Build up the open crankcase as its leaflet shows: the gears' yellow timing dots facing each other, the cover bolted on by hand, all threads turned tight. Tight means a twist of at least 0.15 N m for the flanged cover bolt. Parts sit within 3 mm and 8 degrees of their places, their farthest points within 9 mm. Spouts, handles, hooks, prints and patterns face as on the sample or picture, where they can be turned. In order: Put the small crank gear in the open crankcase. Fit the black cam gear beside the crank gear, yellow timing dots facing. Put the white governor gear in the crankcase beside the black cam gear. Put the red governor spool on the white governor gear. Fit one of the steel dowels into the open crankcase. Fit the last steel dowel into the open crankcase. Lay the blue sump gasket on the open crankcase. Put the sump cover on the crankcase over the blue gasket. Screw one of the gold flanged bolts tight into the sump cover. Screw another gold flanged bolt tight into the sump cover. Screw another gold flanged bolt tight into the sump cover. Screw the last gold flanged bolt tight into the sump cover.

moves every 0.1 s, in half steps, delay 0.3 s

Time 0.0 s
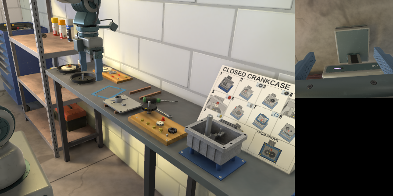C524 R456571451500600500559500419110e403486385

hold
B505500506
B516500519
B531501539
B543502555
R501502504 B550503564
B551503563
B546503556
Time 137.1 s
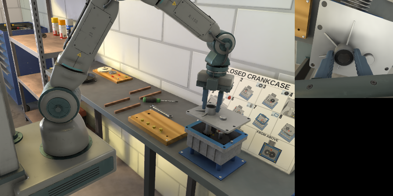C524 R559599446499600500588501453036e484498431

R500528500
R500532500
R500534500
R500538500500500500500
R500532500
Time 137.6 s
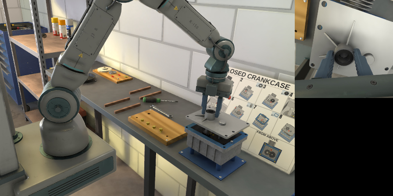C524 R559604446500600500588500453036e486499432

R500526500
R500524500
R500526500
R500528500
R500528500
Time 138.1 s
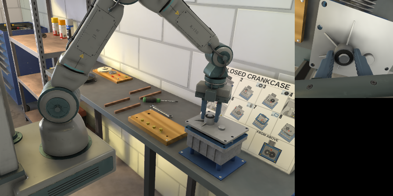C524 R559609446500600501588500453036e488501432

R500526500
R498522501
hold
hold
R499506498
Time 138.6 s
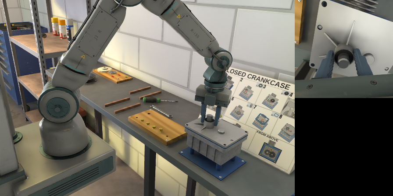C524 R559612446500600501588500453036e490502432

R499502498500500500514
hold
R498500501
hold
R500498500
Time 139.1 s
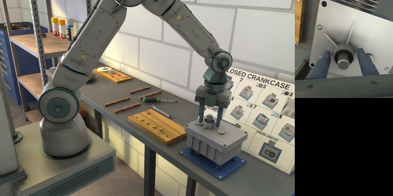C524 R559613446500600501588500453050e489502432

R500490500
R500478500
R500458500
R499446498
R499454498
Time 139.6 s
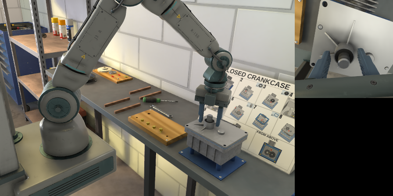C524 R559610446500600501588500453050e488501432

R500468500
hold
R500496500
R500500500
hold
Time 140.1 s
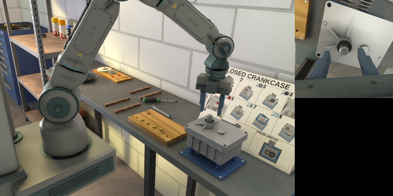C524 R559601446500600501588500453050e484498431

R500498500500500500478
R495492504500492500500
R488488510500482500500
R469494526500464500500
R448506541500448500500
R434522552500436500500
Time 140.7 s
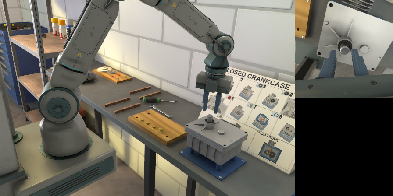C524 R558599447500600500591500458028e483498431

R429532556500428500500
R429542556500426500500
R429546556500426500500
R431552555500424500500
R435556554500424500500
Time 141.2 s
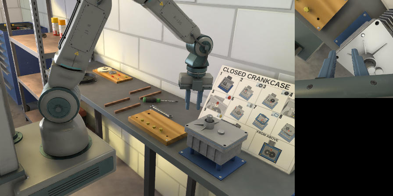C524 R542605460500600500599500515028e476494432

R437560550500426500500
R442564546500426500500
R451566538500430500500
R463564531501438502500
R477550519501456502500
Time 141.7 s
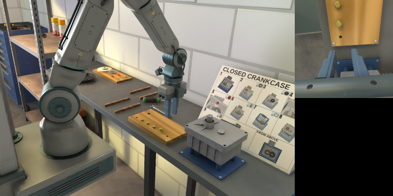C524 R525621473500600500566500575028e478496437

R489532509502474499500
R497514503502488499500
hold
R502500499
hold
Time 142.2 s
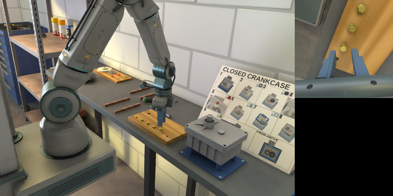C524 R519632478500600500535500594028e485501441

R500502500
R500508500
R499514498
R500520497
R500526497
R500524500
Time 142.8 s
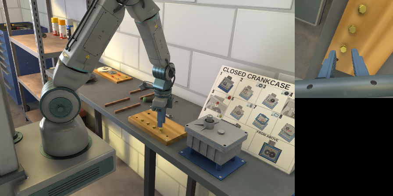C524 R519633478500600500535500594028e486501441

R500518503
R500508500
hold
hold
R500500500500500500480
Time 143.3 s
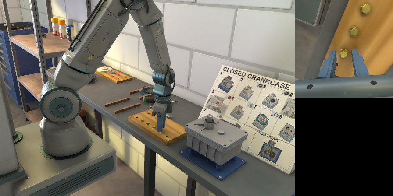C524 R519639478500600500535500594028e490504443

hold
hold
hold
hold
R500500500500500500496
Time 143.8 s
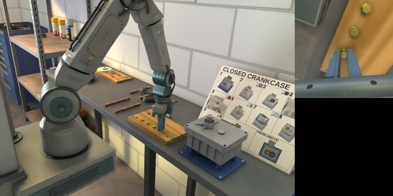C524 R519639478500600500535500594012e490504443

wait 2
R500488500
R500472500
R502448499
R505428496500498500500
R517414489
R533408480498498501500
R552414472498498501500
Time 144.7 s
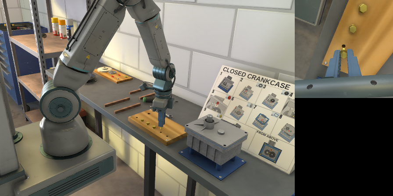C524 R520629477500600500535500594012e483499438

R566426464500496500500
R578440456
R584452451500498500500
R588464450500498500500
R592474447500496500500
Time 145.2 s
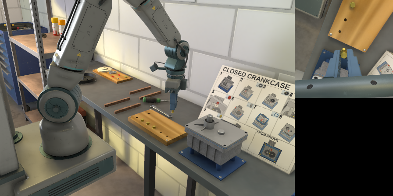C524 R534607469500600500532500595012e476494429

R593480446
R593486446500498500500
R593494446499498498500
R595500445499496498500
R593504446
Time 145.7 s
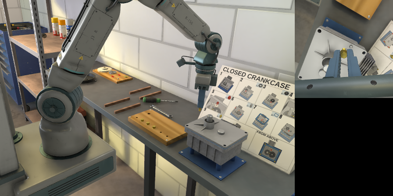C524 R558600455500600500530500595012e487500424

R593508446502498499500
R586514450502496499500
R575518456
R551520471
R528518484
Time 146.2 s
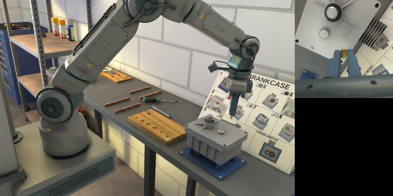C524 R582602441500600500527500596012e503512418

R512510495499500498500
hold
hold
hold
R500510500
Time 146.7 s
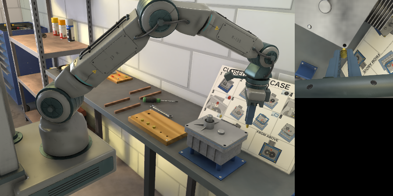C524 R590605437500600500527500596012e509518417

R498520501500498500500
R498526501
R500522500
R500520500
R500518500
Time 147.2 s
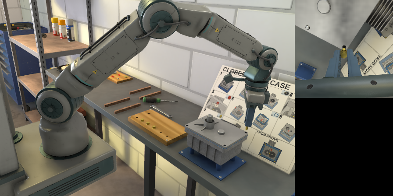C524 R590608437500600500526500597012e509518417

R500516500
R500514500
hold
R500504500
hold
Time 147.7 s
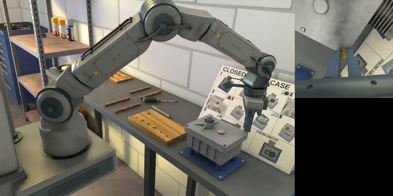C524 R590613437500600500526500597012e511520417

hold
R500504500500546500500
R500504500500590500500
R500504500500610500500
R500502500500612500500
R500502500500612500500
R500502500500612500500
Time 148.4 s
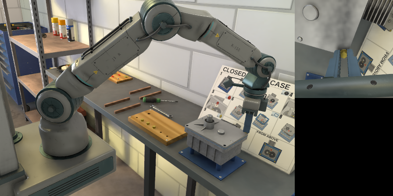C524 R590613437500600500562500578012e510519421

R500502500500612500500
R500502500500612500500
R500502500500612500500
R500502500500612500500
R503502500500612500500
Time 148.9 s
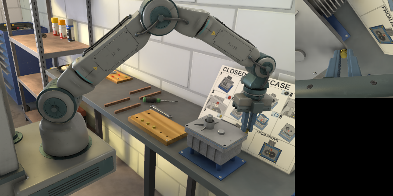C524 R590614437500600500599500489012e510519429

R503502500500612500500
R503502500500612500500
R503500500500612500500
R502500499500612500500
R502500499500612500500
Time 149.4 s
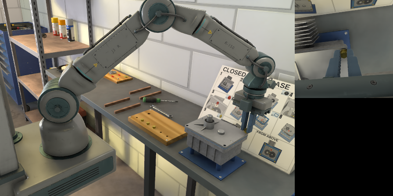C524 R590614437500600500543500410012e509519437

R502500499500614500500
R502500499500614500500
R503500497500612500500
R503500497500610500500
R503500497500610500500
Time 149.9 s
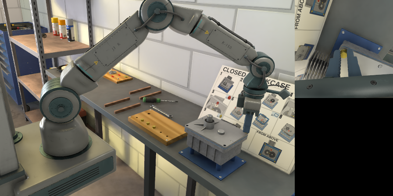C524 R590614438500600500446500416012e509521445

R503500497500612500500
R502500496500612500500
R500500497500612500500
R500500497500612500500
R500500497500610500500
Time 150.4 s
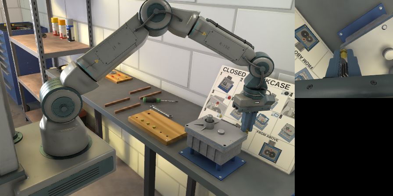C524 R590614438500600500400500502012e509525452

R500500497500610500500e501522533
R500500497500604500500
R500500497500566500500
R500500497500526500500
hold
